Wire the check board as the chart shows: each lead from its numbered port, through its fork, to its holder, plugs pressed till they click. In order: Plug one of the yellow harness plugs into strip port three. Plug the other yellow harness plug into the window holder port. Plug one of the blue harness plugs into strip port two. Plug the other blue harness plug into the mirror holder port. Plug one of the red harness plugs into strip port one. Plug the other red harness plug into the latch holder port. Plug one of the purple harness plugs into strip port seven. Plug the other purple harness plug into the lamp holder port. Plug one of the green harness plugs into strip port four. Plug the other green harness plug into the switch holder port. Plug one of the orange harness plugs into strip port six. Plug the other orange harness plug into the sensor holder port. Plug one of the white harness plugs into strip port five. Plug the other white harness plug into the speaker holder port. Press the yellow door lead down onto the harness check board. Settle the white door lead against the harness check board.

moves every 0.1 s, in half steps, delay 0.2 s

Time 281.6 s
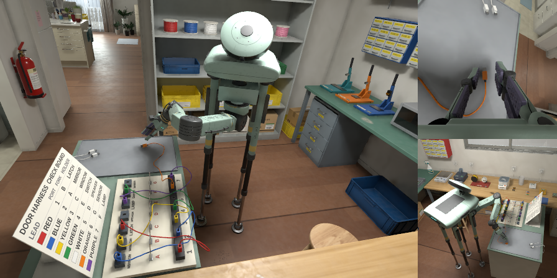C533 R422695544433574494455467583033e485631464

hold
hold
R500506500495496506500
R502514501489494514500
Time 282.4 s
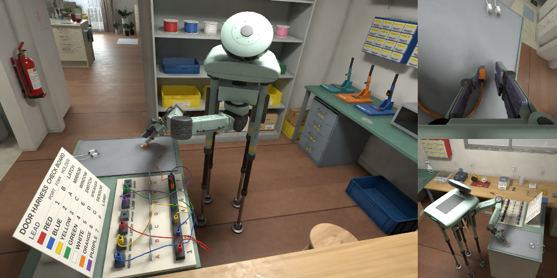C533 R421701546427566484453467582033e477635472

R500530500499500502500e491514508
R500528500e491510511
R500518500
hold
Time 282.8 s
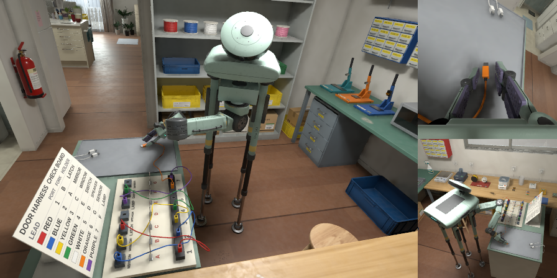C533 R421708546424562481453468582033e474638474

hold
R500500500500500500467
hold
hold
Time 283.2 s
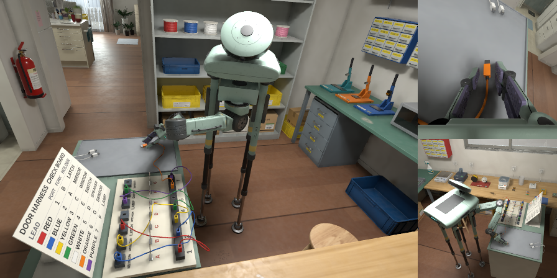C533 R421710546424563481453468582033e474638474

hold
hold
hold
hold
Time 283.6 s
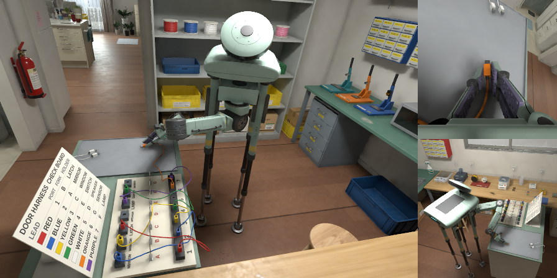C533 R421710546424562481453468582014e474638474

hold
hold
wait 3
R500482500
R500462500502500497500
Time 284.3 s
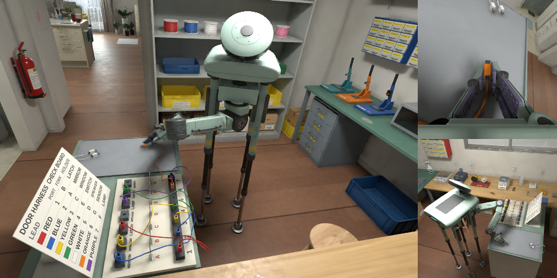C533 R421710546424562481453468582013e474638474

R501440496507504485500
R499428492512510472500
R500432487519516456500
R500440484527518447500
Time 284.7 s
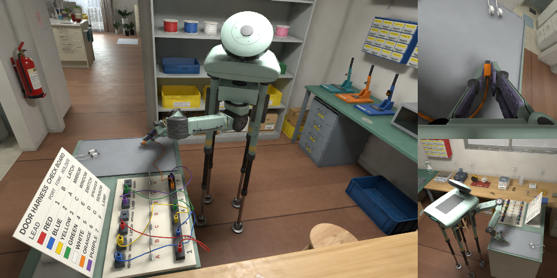C533 R422701546429568484452469582013e480632469

R501440486530518442500
R504434488533520442500
R512420494538520449500
R522404497543518455500
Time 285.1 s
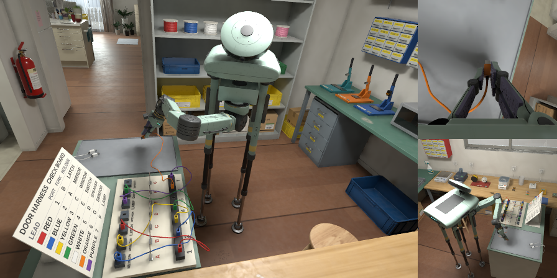C533 R422687543459591506451472583013e491628460

R535390505544514474500
R544380512544508489500e534528470
R550378517542504502500
R552380518541502509500
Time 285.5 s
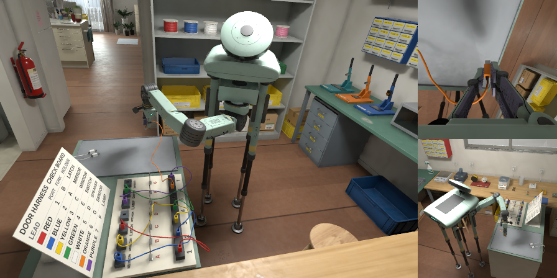C533 R428666543485592537452460578013e496633454

R551382520540502514500
R552380518540502514500e533530478
R554384515537502514500
R561386507533502516500
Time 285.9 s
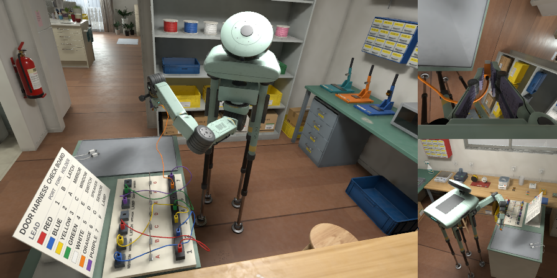C533 R438641547479576561457436564013e505637449

R573398489524500519500
R585416470512496520500e560508476
R595438448498494519500
R596464433486492517500
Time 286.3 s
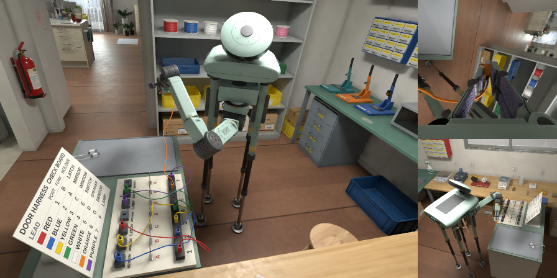C533 R452618546470559575467420550013e516639444

R598478422478490518500
R599486417475488519500e598510483
R598490415474488520500
R597492416475490521500
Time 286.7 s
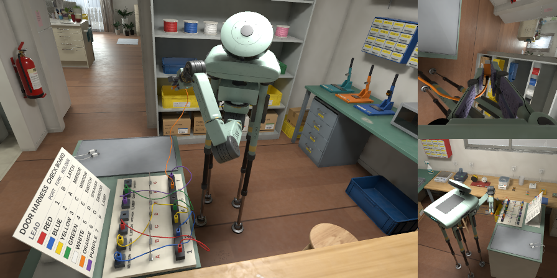C533 R473610532456561566475421556013e536640439

R600496416475490521500e592536499
R599500417477492523500e580546505
R600508419478494521500e569556509
R599514420479494517500e574562513
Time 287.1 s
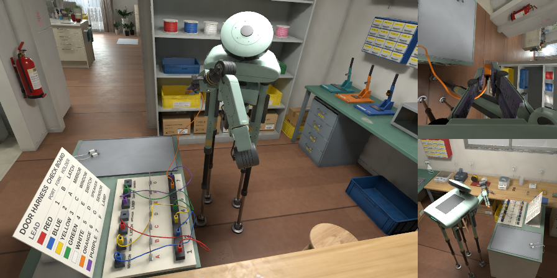C533 R494609514440561552483427567013e556648438

R602520420480494515500e613560531
R601524424482496514500e644558553
R605530425483496512500e654564573
R601536427484496508500e637558585
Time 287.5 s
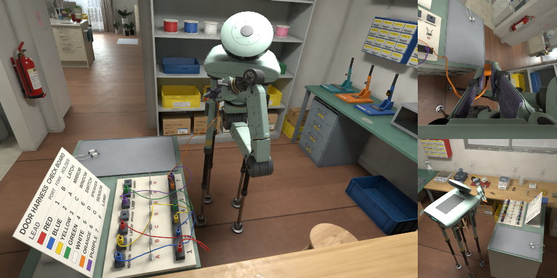C533 R515612497430559541490435576013e579662445

R599542430483496505500e622552594
R600548431485498503500e610546603
R601552434484498500500e596536607
R599556436485496496500e587524610
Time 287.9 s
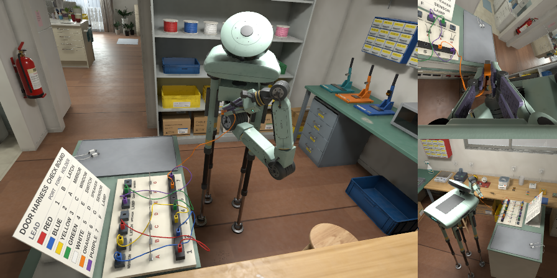C533 R536620482425558532492444582013e605674464

R601560437485496493500e593500630
R597562439486496492500e593470643
R600564439486494492500e583456647
R598564440486494492500e560446627
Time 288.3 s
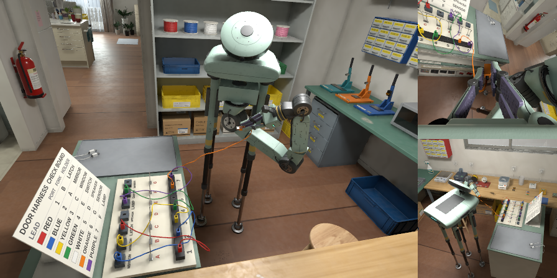C533 R557632469425561526491452587013e624675490

R601564440485494490500e544442606
R598562440485496490500e527446572
R598564437486496489500e517454549
R594562439487494490500e511458531
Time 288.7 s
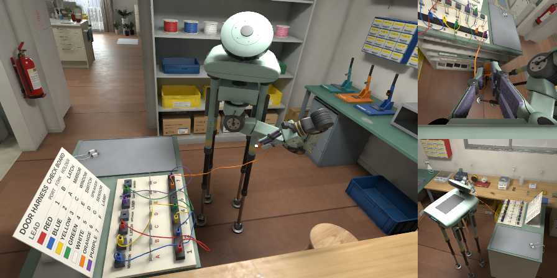C533 R578645456427567517486461591013e634665512

R590560441487494490500e509452527
R582554448490496490500e507444523
R562540460492496491500e505448517
R542526472493496492500e503462510
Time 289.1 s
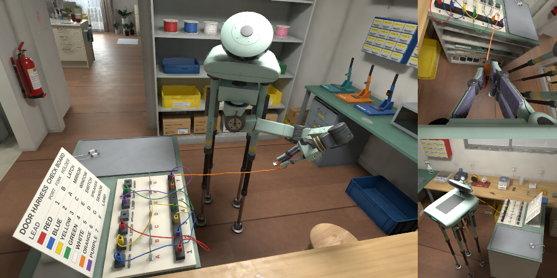C533 R597657444430571510482470594013e636655518

R520514485e502476501
R508504493
hold
hold
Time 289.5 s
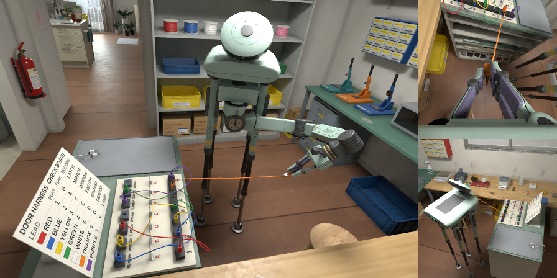C533 R605662439433574506480473594013e636650519

R500500500
R497500500500502500500
R483502505499506494500e500480503
R463504509499512489500e500454510
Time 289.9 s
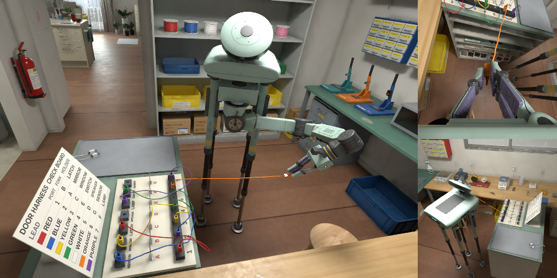C533 R605662439433574506480474594013e636650519

R434508516498522480500e497426510
R410512523497530475500e491408505
R392514527495536471500e487418490
R381516531494540469500e485440470
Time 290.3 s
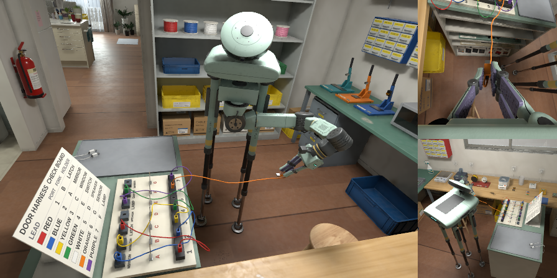C533 R592664443445582514491477597013e635636521

R375514529491540470500e483450454
R375514529489540469500
R377514530486538469500e474464423
R374516530484540469500
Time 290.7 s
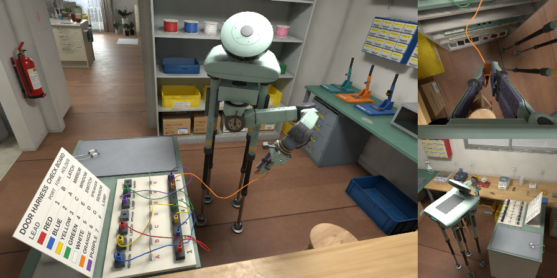C533 R566667449471593521514482597013e631624512

R375516529482538471500e450460396
R376514527481536472500e436468381
R376514527480536474500e420484363
R375514526477538477500e394482360
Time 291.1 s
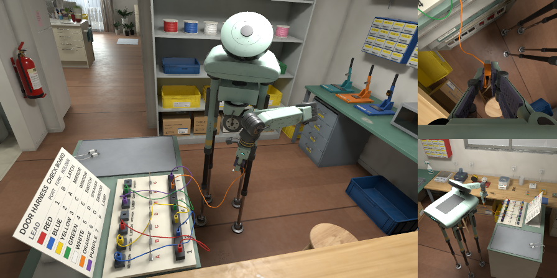C533 R540671455498599513538488592013e621616490

R373514525476540479500e373470371
R372514523476542481500e353464386
R373514522479548488500e349488401
R373516519482556494500e352486426
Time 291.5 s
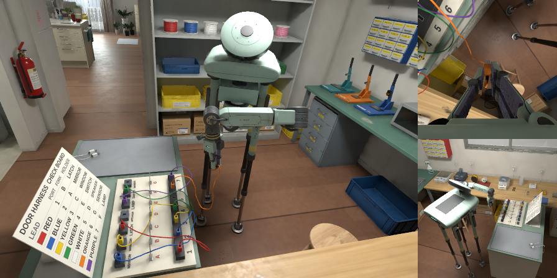C533 R514674461517598494561494579013e594609463

R379516514487562500500
R386514509495566503500
R403514503504566508500
R418514497509566507500
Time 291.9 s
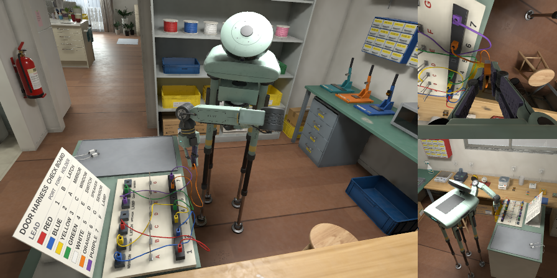C533 R488677464513597478589499546013e566608450

R428512494515566507500
R437510493520564503500
R439510493520566501500
R441512494518566499500
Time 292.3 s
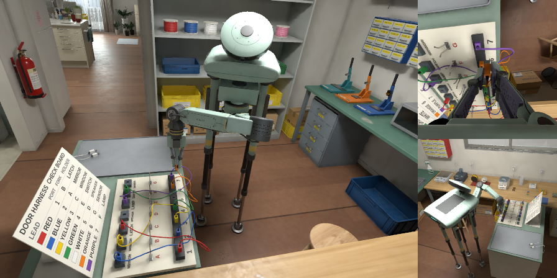C533 R473680464500599485600500500013e558618444

R447512499517566498500
R455510505514566496500
R465510515508568496500
R475510526504568498500
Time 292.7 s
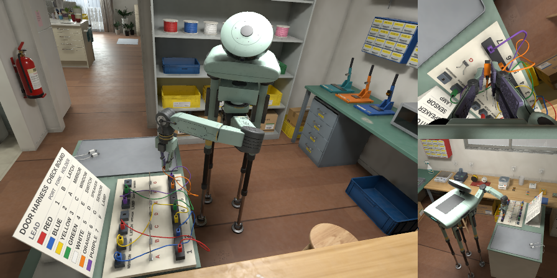C533 R461682464499600498588500453013e549628441

R482510532501568498500
R487508533500566500500
R487510533500564500500
R488510531500560500500
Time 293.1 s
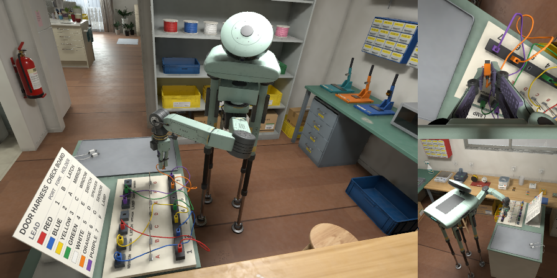C533 R457684470500600500555500417013e542632440

R490506525500546500500
R495502516502530501500
R497502508502516501500
hold
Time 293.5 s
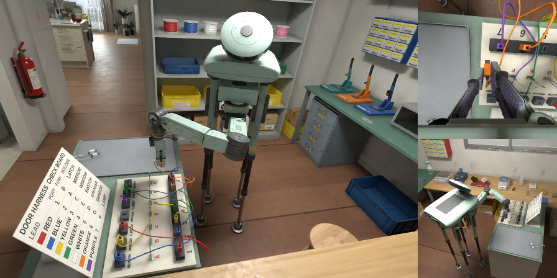C533 R455685475500600500524500403013e538634440

hold
hold
R489500491
R474500482
R455500480498500499500
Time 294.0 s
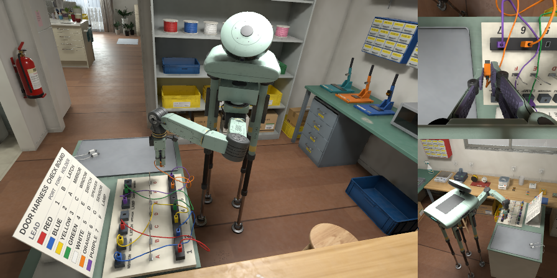C533 R455686475500600501521501402013e537635439

R442502482
R433500485
R433502485
R437510486
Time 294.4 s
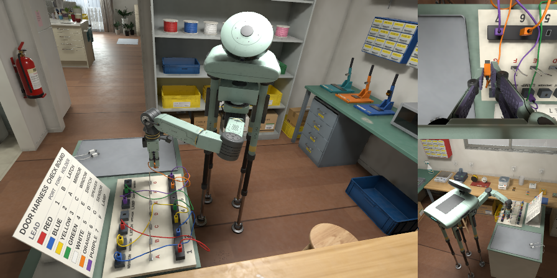C533 R444686471501600500521500402013e527634441

R443518488
R457534489
R475550493
R482558496499500502500
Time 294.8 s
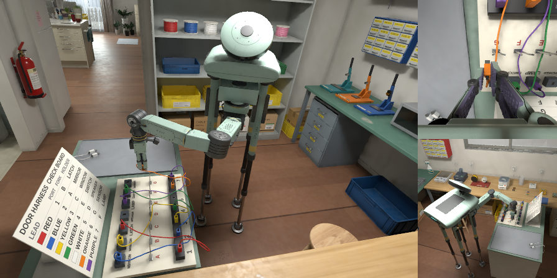C533 R432688469501600500521500402013e517636444

R484554498499498502500
R488532496495484509500
R492512494492470519500
R495492493490456528500
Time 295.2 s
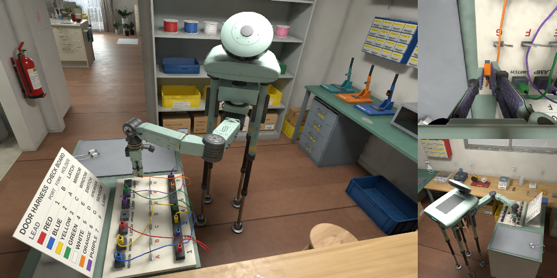C533 R428700468500600500523500403013e515641444

R498482493485450532500
R498478493482446532500
R496478492479444529500e510480500
R492484491481442521500
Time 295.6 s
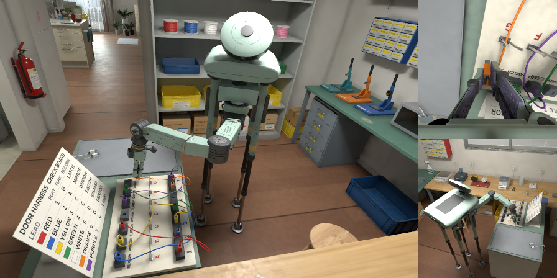C533 R427698466482597487553499415013e523638442

R485490493483440515500
R479494491484436510500
R476496491487434507500
R476500491486434504500
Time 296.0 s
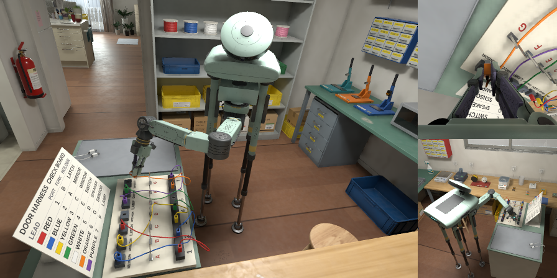C533 R425695464478591465584500445013e516634444

R476500491488434503500
R478500493489438501500e422492543
R479500494489444501500e434480545
R482500496490456500500e445474543
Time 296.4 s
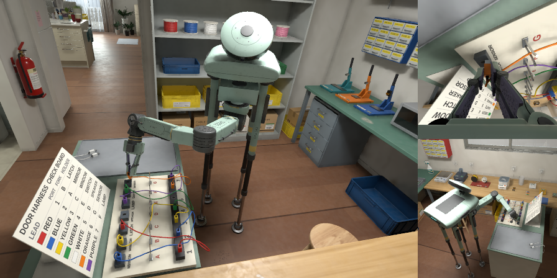C533 R420695463496587451600499491013e500633452

R490498497493472499500e464474533
R494498498497486500500e484482518
hold
hold
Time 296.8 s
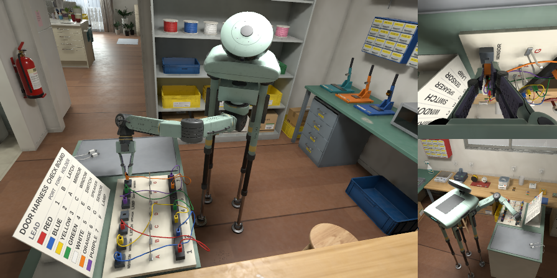C533 R416695462511584446598499519013e491628459

R500500500500500500500
hold
R502502501493500499500
R502504501486500499500
R500508503484500498500
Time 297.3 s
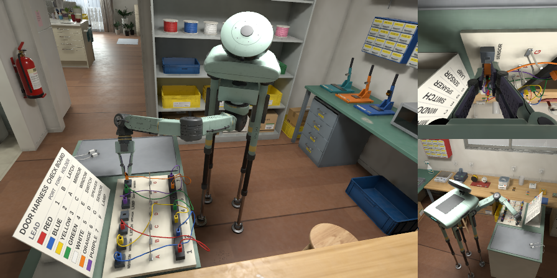C533 R416695462511584446598500520013e491628460

R500510500485500496500
R500514500491500498500
R500516500
R499516502
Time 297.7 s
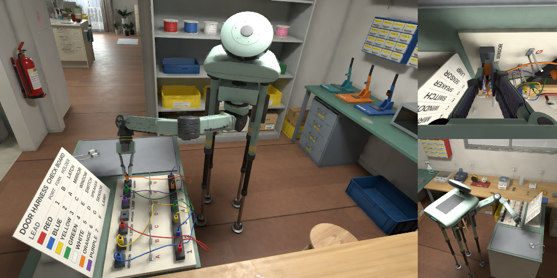C533 R417697462513577438598500520013e488628462

R500516500
R501514498
hold
hold
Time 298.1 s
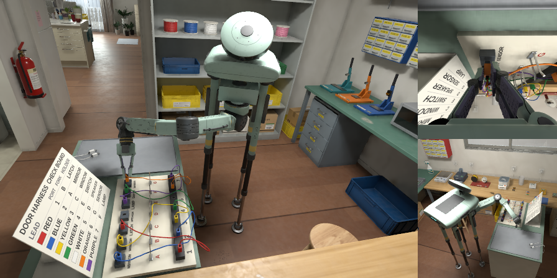C533 R416699462512577437598501520013e487629462

R501512498
R501518498
R501524498
R502528497
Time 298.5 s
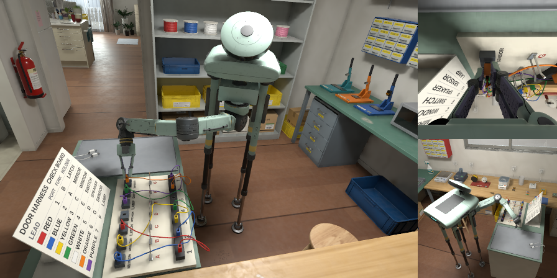C533 R416700462512576436598501520013e487630463

hold
hold
R501510498
R501502498504500498514
R501500498
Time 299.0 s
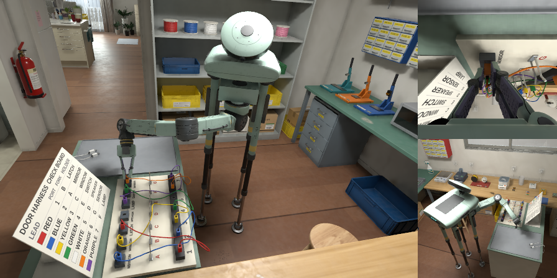C533 R416701462512576436598501520013e487630463

hold
hold
hold
hold
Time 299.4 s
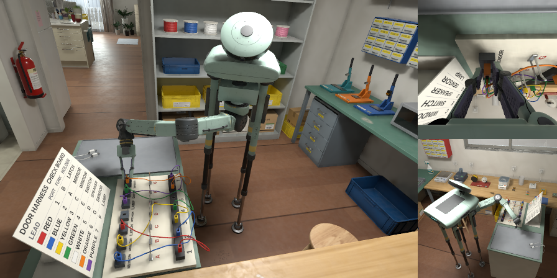C533 R417701462513576437598500520027e487630462

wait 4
R498486509
R495468522
R490442538502498501500
R486424547503492502500
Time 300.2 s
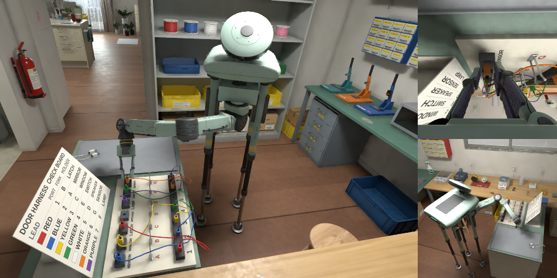C533 R416699463513577437598500520027e487629463

R473412550512476504500e472464542
R462418549522458507500e462466554
R449440549530448511500e454488558
R445470551532446515500
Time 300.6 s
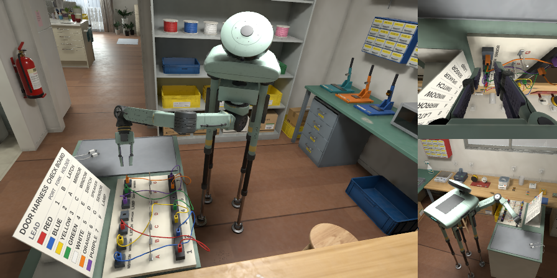C533 R412683473518581444595501531027e481621471

R442500551529446521500
R439510551527444524500
R438514553524444527500
R438516553523444529500
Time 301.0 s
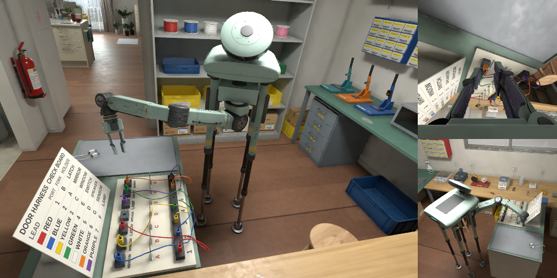C533 R400677484524593472575500566027e472626481

R436516552519444531500
R435516550515444532500
R433514552510442533500
R433514552508442532500
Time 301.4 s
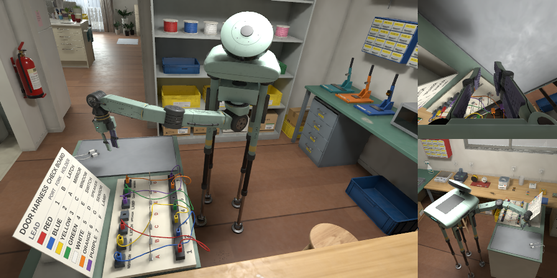C533 R387680495512599495542500591027e469630485

R432514553504440531500
R433514552502440530500e488512516
R433514552498440529500e483512528
R433514552495438529500
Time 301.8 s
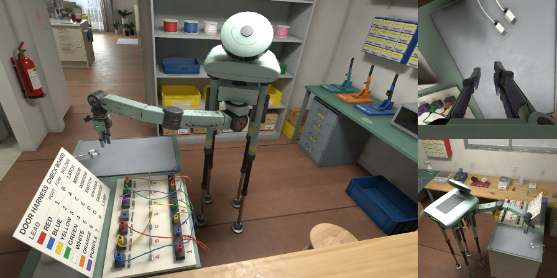C533 R373683506491600500500500600027e467632488

R435518550492440527500
R436524549490442525500
R437542550487444523500
R446554542487450520500
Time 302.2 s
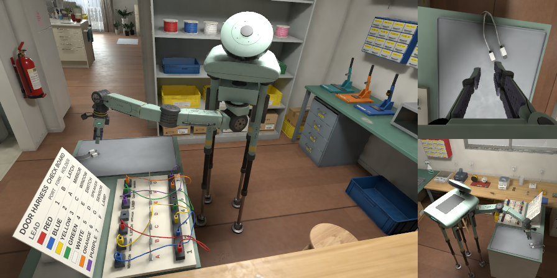C533 R360686517475596489457499590027e461634501

R462552529489464517500
R478542515491480511500
R489524504
hold
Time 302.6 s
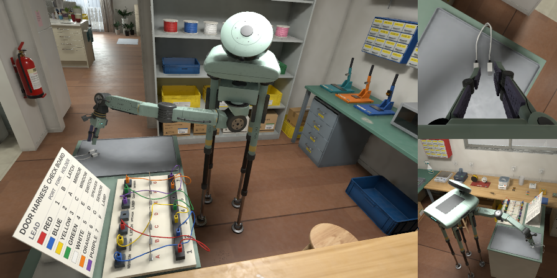C533 R350696524469591473431498572027e456641519

hold
hold
R499516502
R499530502498502499500
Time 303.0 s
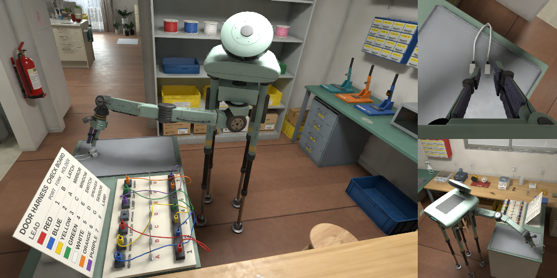C533 R349698525469590471430498571027e456642520

R499542502
R499540502498502499500
R500536500
R500530500
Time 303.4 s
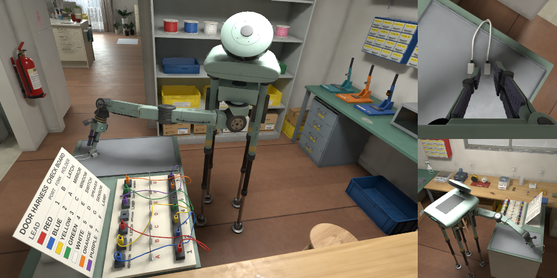C533 R349705525469590471431499572027e456646521

R498518499
hold
hold
R500500500500500500473
